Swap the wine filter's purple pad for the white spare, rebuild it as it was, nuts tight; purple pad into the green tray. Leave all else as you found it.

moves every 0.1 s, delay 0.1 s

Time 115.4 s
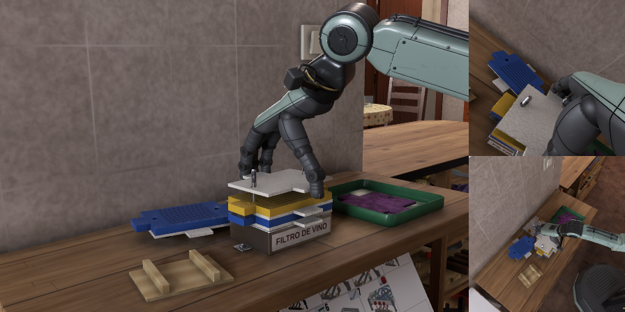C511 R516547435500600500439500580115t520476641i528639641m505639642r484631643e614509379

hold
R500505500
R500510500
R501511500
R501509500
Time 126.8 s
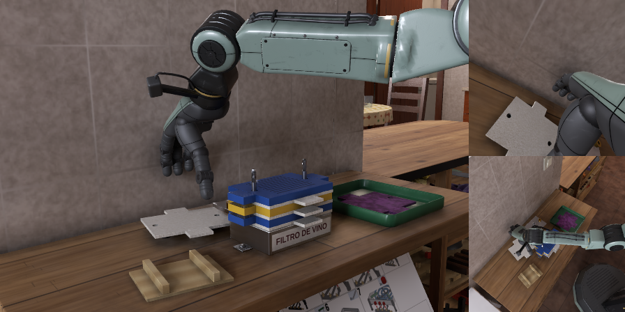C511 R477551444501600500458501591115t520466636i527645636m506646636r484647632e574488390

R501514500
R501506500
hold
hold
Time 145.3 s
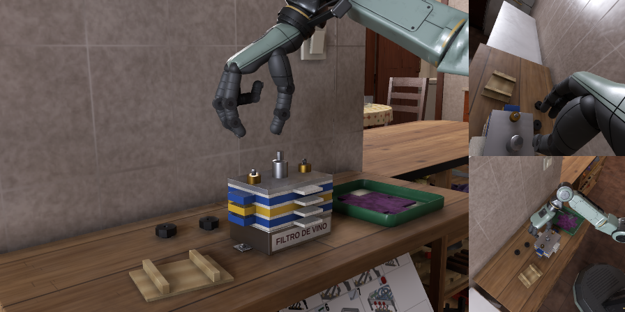C511 R505524440500600500401500485041t520526648i531586650m508586650r486548580e598499399

R466526513500494501500
R471529511501495501500
R475532509501496501500
R481537507501497502500
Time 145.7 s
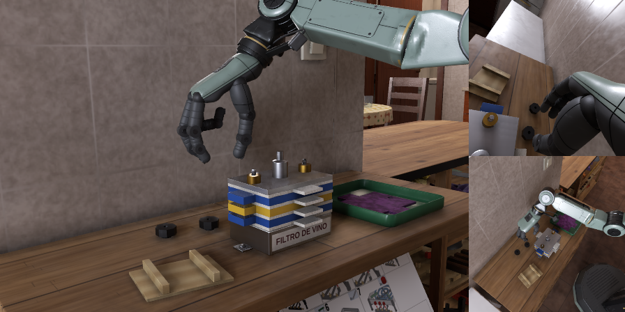C511 R491536446501600499403501476041t520526648i531586650m508586650r486548580e587491407

R487542505501498502500
R494540503500499501500
R498533501
R500524500501500501500
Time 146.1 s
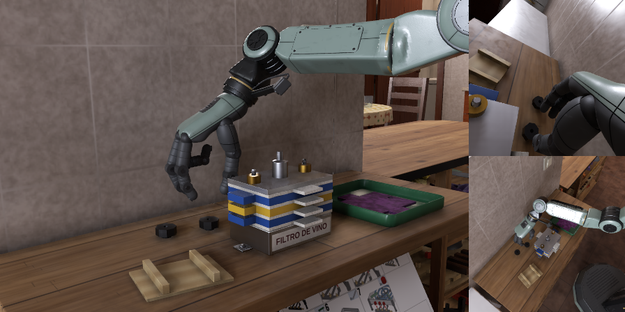C511 R486553448501600499404500473041t520526648i531586650m508586650r486548580e582485410

R501514500
R501507500
hold
hold
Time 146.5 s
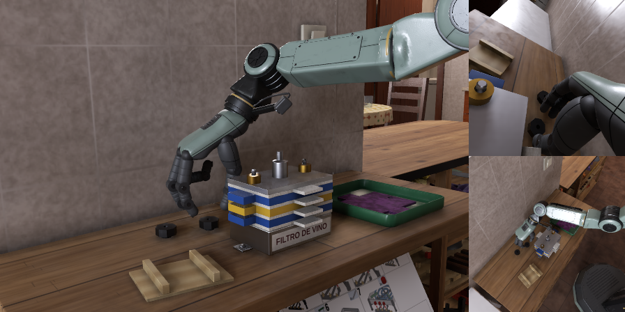C511 R486559448500600500404500473041t520526648i531586650m508586650r486548580e581484411

hold
R500500500500505500500
R500501500500510500500
R500501499500513500500
R501501499500515500500
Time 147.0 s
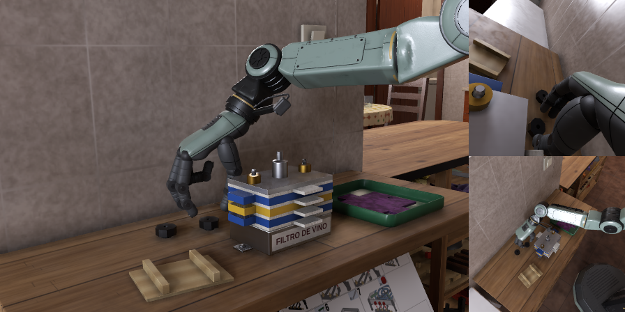C511 R486559448500600500402500480041t520526648i531586650m508586650r486548580e582486409

R501502499500516500500
R500504499500515500500
R500508499500513500500
R501511500501511501500
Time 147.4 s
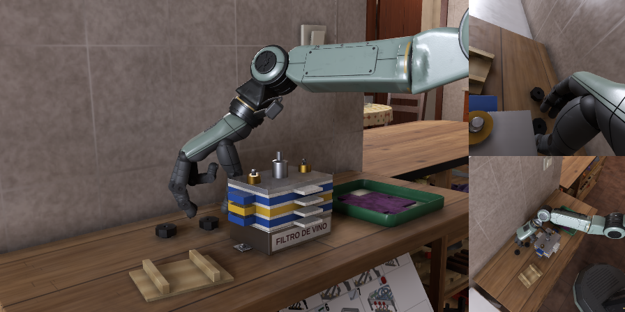C511 R486560448500600499400500504041t520526648i531586650m508586650r486548580e586491404

R501511500
R500510500500501500500
hold
R500502500
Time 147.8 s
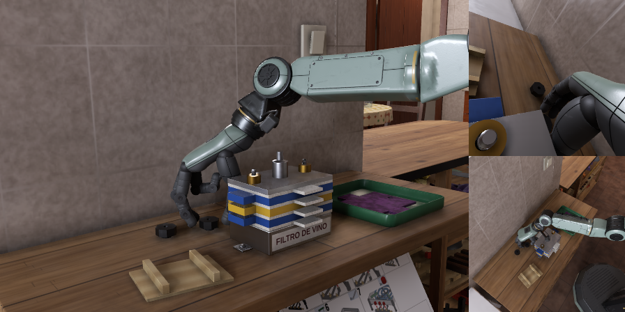C511 R486565448500600500401500513041t520526648i531586650m508586650r486548580e587493402

hold
hold
R500499500t500501500i500499500m500499500
Rt500504500i500495500m500495500
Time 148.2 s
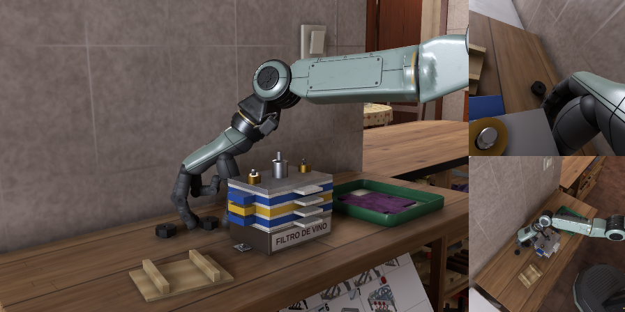C511 R486565448500600500401500513041t520526648i531586650m508586650r486548580e587493402

Rt500508500i500492500m500492500
Rt500503500i499500500m500497500
Rt500508499i499496499m500496499r500500499
Rt502521494i498490497m499491496r500500497
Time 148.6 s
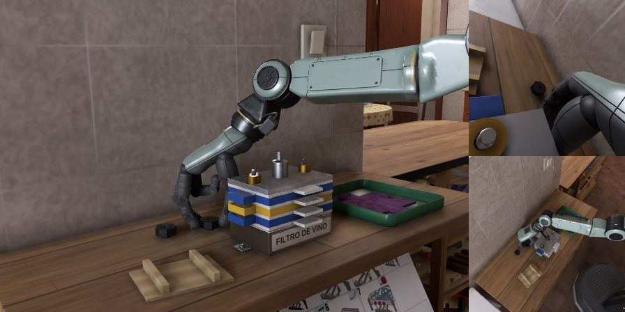C511 R486565448500600500401500513031t520531648i531581650m508581650r486548580e587493402

R500498500t502525493i499487497m499488496r500500496
R500491500
R500483500i499487497m500489496r500500497
R500476500t502522493m500489496r500500497
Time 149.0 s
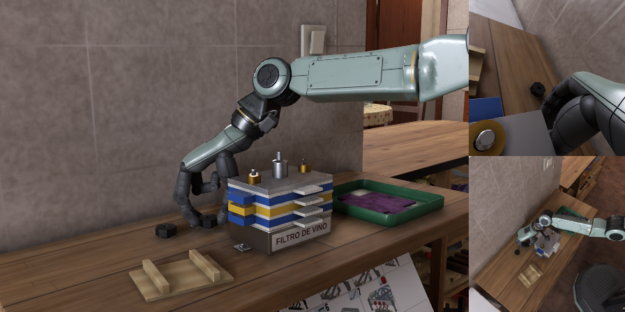C511 R486563448500600500401500513026t520535648i531580650m508579649r486548576e587493402

R500472500r500500497
R500470500t502525492i498486496m500488496r500501497
R500471500t503528490i497485495m500487495r500501497
R501470500t503531489i497483495m499485495r500501497
